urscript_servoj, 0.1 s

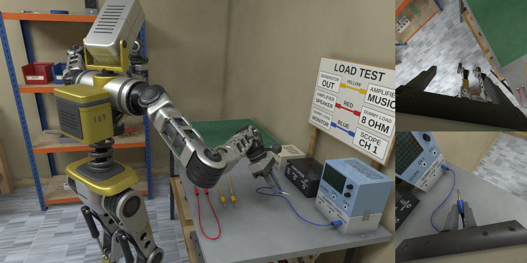R joints -51 60 42 121 30 -92 95, 249 -585 121, 5 -60 -80, -100 -7 0, 13. L joints 116 58 -96 110 109 -100 53, 393 248 322, 0 0 -100, 0 -100 0, 110. Torso joints 466. Base. Camera -534 -800 630, 76 54 -37, 59 -81 3
servoj([-0.8878, 1.0464, 0.7288, 2.1092, 0.5302, -1.6018, 1.6518]) # right
rq_move(224) # right
servoj([2.0211, 1.0054, -1.6757, 1.9200, 1.8940, -1.7464, 0.9322]) # left
rq_move(0) # left
set_torso([0.466])
set_base([0.000, 0.000, 0.0000])

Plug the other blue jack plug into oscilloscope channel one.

servoj([-0.8511, 0.9402, 0.8149, 2.0584, 0.5279, -1.4441, 1.2860]) # right
rq_move(255) # right
servoj([2.0200, 1.0056, -1.6764, 1.9214, 1.8923, -1.7447, 0.9327]) # left
set_base([0.000, 0.000, -0.0002])
